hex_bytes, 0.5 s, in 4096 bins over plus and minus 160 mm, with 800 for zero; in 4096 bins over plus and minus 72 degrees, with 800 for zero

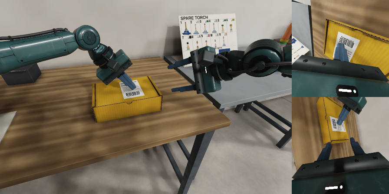R 88 209 386, -70 50 52, -18 -82 55, 60. L -50 271 443, 55 82 16, -78 57 -24, 0. Base. Head 2 36. Camera 370, 0 59 81, 100 0 0

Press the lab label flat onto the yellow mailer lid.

80080080080080080074C87087E8B7800800800FFF800800800800800
